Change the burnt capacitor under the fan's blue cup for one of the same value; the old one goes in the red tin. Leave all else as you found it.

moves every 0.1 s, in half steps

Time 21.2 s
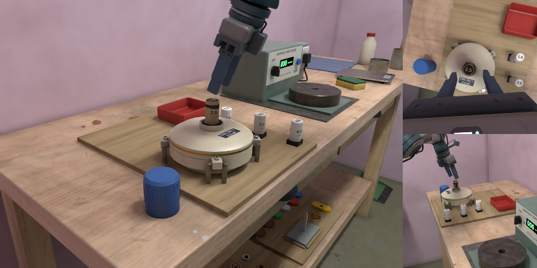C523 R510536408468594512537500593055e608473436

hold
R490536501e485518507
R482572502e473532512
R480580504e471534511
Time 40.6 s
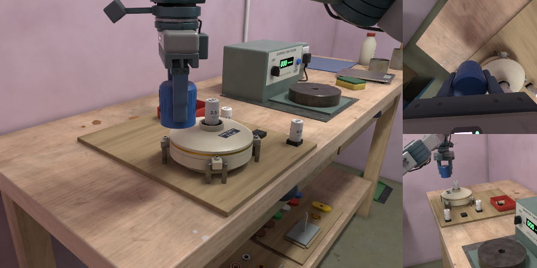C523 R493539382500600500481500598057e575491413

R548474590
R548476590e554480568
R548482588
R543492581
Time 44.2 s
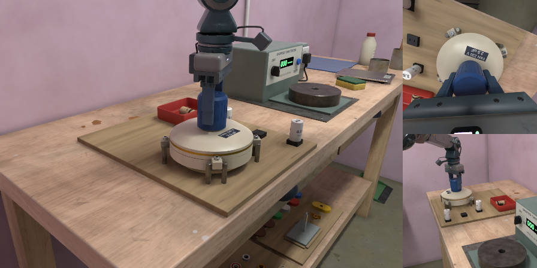C523 R508552408499600501462500407057e592470413

R500504500498618498500
R500504500498618498500e494492476
R500504500498618498500
R500504502498618500500
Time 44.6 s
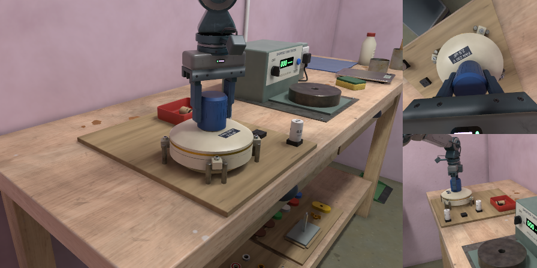C523 R508552408500600501410500456057e592467407

R500504502498620500500
R500504502498620500500
R500504502498618500500e496496478
R500504502498618500500
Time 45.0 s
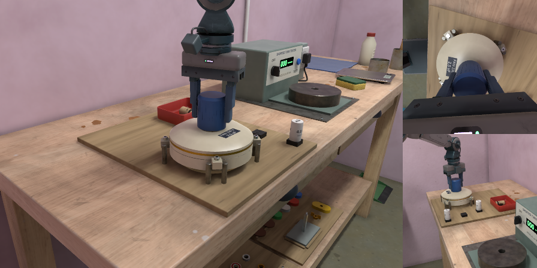C523 R507552408500600501412500547057e591466401

R502504502498618500500
R502504502498616500500
R502504502500604500500
R502504502500586500500
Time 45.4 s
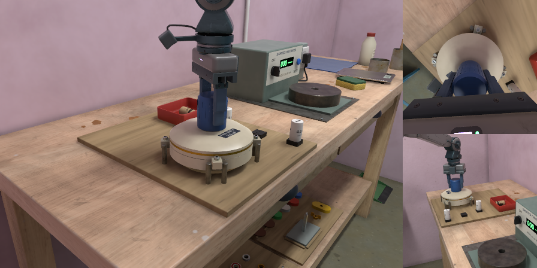C523 R507552408500600500464500593057e590465395

R502504502498552500500
hold
hold
hold
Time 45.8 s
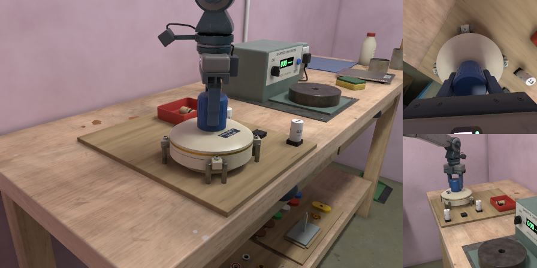C523 R507552408500600500494500600057e590465394

R502504500500500500513
hold
hold
R500500500498500500500
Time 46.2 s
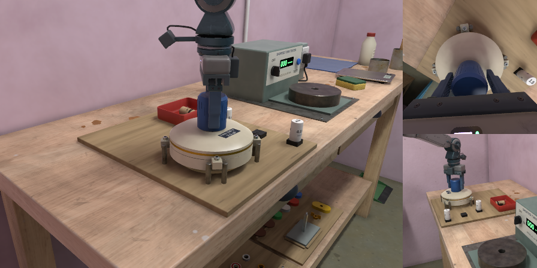C523 R508553408500600500495500600070e590465394

R500498500498488500500e501500512
R500500500500466500500
R500500500500438500500
R500500500500412500500
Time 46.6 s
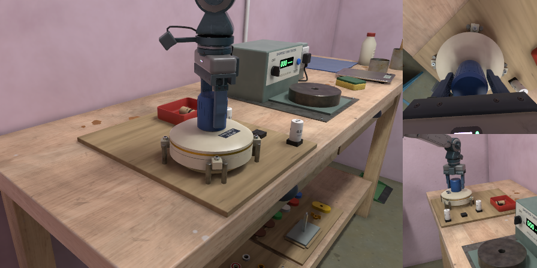C523 R508553408500600500464500593070e590465396

R500498500500394502500
R500500500500388502500e507504532
R500500500500388500500
R500500502500388500500
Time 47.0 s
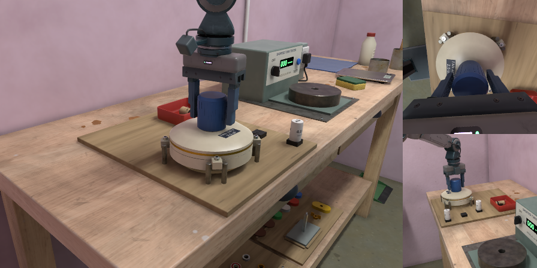C523 R508553408500600500413500549070e591466402

R500500500498388500500
R500500498498388500500
R500500500500388500500
R500500500500388500500e503510532
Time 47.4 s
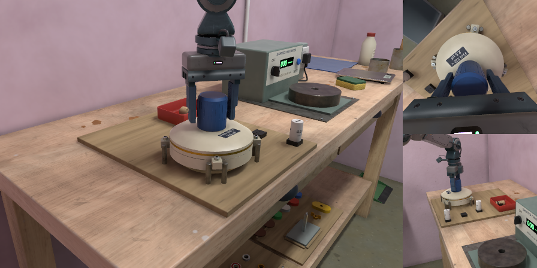C523 R507553408500600500404500471070e591467407

R500500500500388500500
R500500502500388500500
R500500500500386500500
R500500498500386500500e503516532
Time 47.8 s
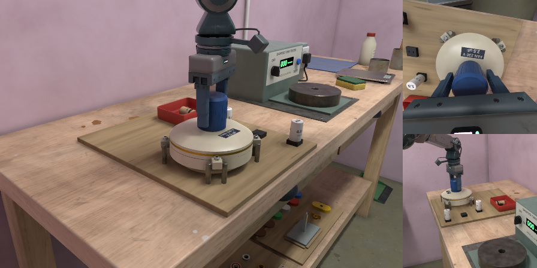C523 R507552408500600500464500407070e592470413

R500500500498388500500
R500500502498388500500
R500498500500388502500
R500500498500388502500
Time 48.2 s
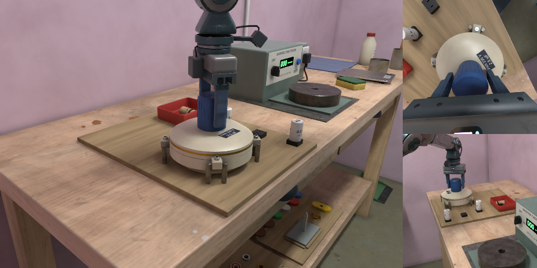C523 R507552408500600500542500409070e592473419

R500500500500388500500e499522530
R500500500500388500500
R500502502500388500500
R502500500500388500500
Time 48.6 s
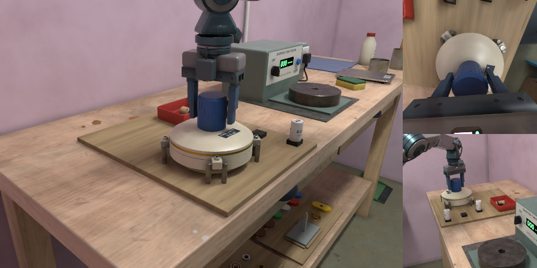C523 R507553408500600500595500467070e592477425

R500500500500388500500e498526528
R500500500500388500500
R500500500498388500500
R500500500498388502500
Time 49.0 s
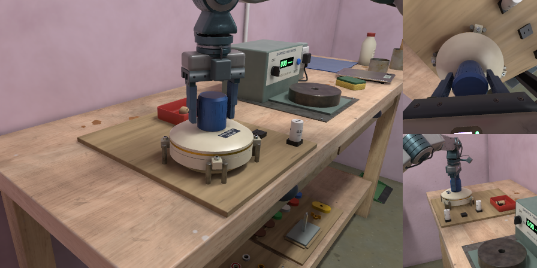C523 R507552408500600500593500536070e591482430

R500500500500388502500e498528524
R500500500500386500500
R500500500500386500500
R500500500500388500500
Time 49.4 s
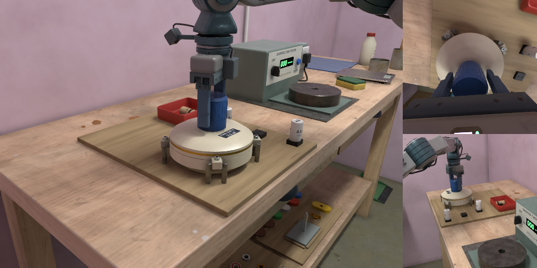C523 R507552408500600500529500596070e591488434

R500500500500400500500e496526518
R498502498498422500500
R500502500498450500500
R502500500500476500500
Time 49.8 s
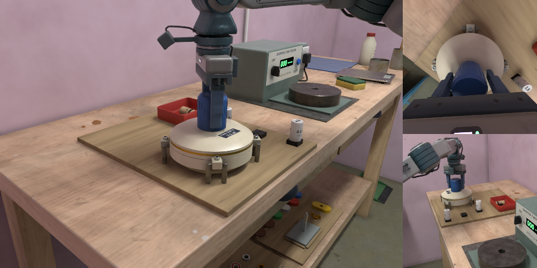C523 R507553408500600500480500598070e590492437

R502498500
hold
hold
R500500500500502500460
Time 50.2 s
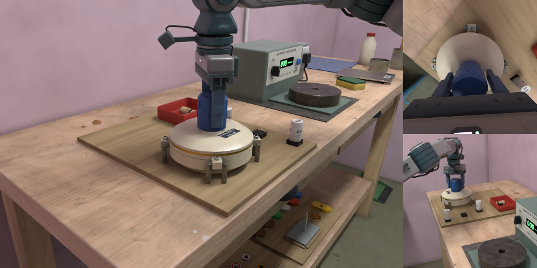C523 R507552408500600500479500598070e590492437

R500500500500500500460
R500500500500500500460
R500500500500500500490
R500500500500512500490
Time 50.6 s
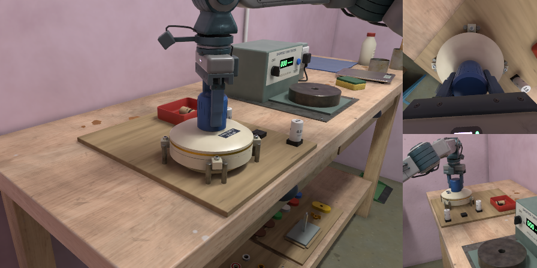C523 R507552408500600500479500598057e590492437

R500500500500534500490
R500500500500562500500
R500500500500588500500e503482488
R500500500500606500500
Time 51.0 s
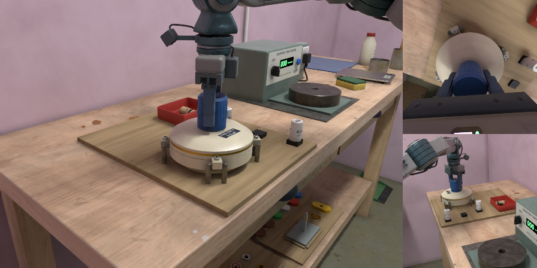C523 R507553408500600500519500598057e591489435

R500500500500612500500
R500500500502612500500e502476482
R500500500502612500500
R500500500500614498500
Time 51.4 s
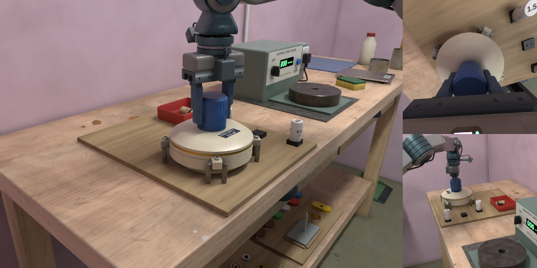C523 R507553408499600500589501546057e592484432

R500500500500614498500
R500500500500612498500e500478476
R500500500500612498500
R500500500500612498500
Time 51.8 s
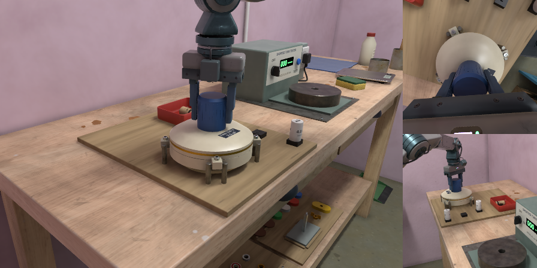C523 R507553408499600500597501477057e592478426

R500500500500612498500
R500500500500614498500e498484476
R500500500500614498500
R500500500500612498500
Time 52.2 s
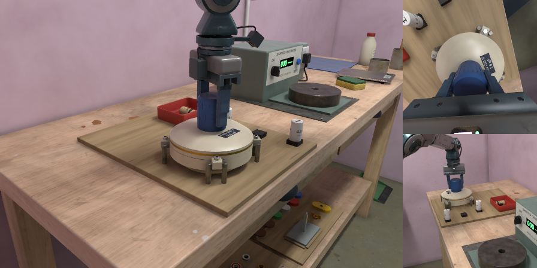C523 R507553408499600501542501409057e592474421

R500500500498612498500
R500500500498612498500
R500500500498612498500e496490476
R500500500498612498500
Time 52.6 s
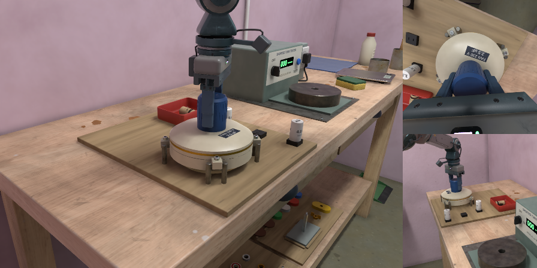C523 R507553408499600501474501404057e592470414

R500500500498614498500
R500500500498614498500
R500500500498612500500
R500500500498612500500e498494478
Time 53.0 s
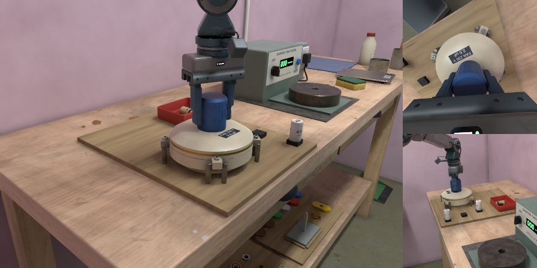C523 R507553408500600501412500452057e591468408

R500500500498612500500
R500500500498612500500
R500500500498612500500
R500502500498612500500
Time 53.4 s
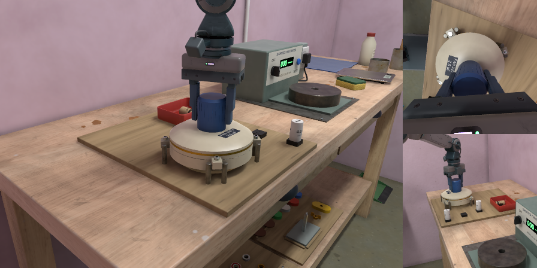C523 R507553408500600500408500539057e591467402

R500502500500612500500e496494478
R500502500500614500500
R500502502500614500500
R500500502500600500500
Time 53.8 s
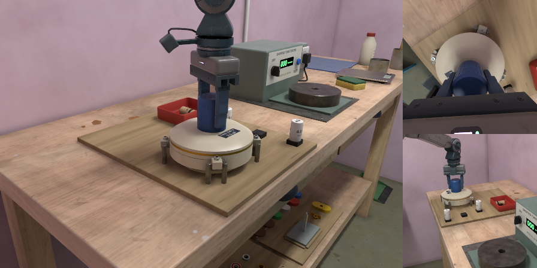C523 R507553408500600500464500593057e590466397

R502500502500580500500
R502500500500554500500
hold
R500500500498512498500
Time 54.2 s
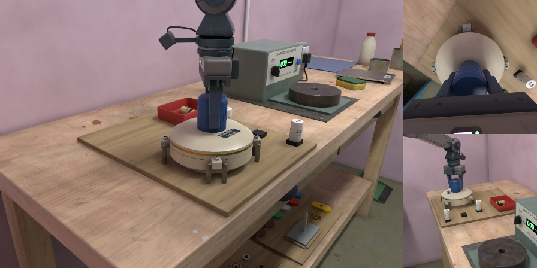C523 R508553408500600500491499600057e590465394

hold
hold
R500500500498508500523
hold
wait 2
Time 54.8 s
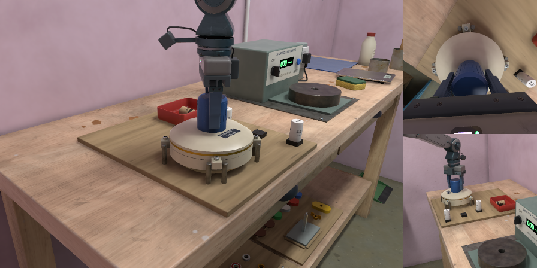C523 R508553408500600500492500600078e590465394

hold
hold
R500486500
R500462500
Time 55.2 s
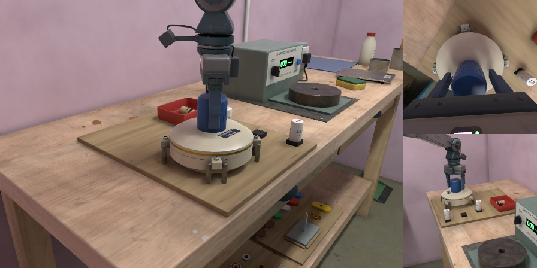C523 R508551408500600500494500600080e590465394

R504436500500500504506
R510418501501498510500
R514414501500498518509
R518422502498496526500e574450502
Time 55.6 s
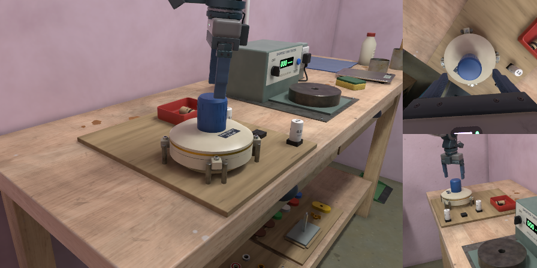C523 R509537408493600500494500600095e598459393

R522430502497496530510
R524432502497496532500
R520440500496496528505
R516450501498496524500
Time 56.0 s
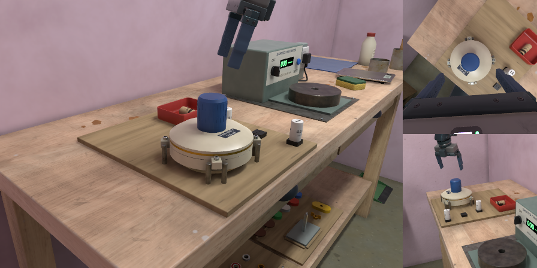C523 R514523408472596497491500600110e614449392

R510468503499498516500
R506484499
hold
hold
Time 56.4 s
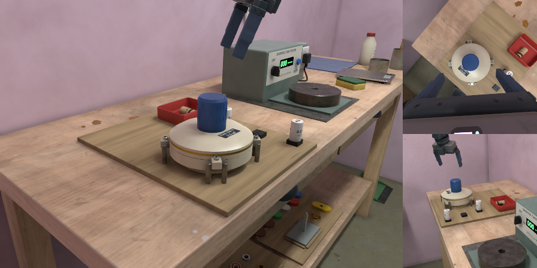C523 R515519409465594497490500599110e620447391

hold
hold
hold
hold
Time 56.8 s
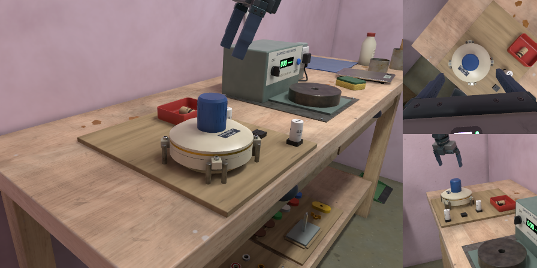C523 R515519409465594497490500599110e620447391

hold
hold
hold
hold
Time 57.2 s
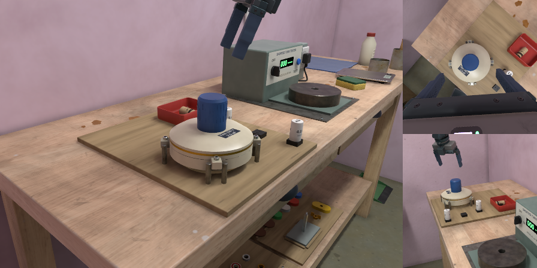C523 R515519409465594497490500599110e620447391

done
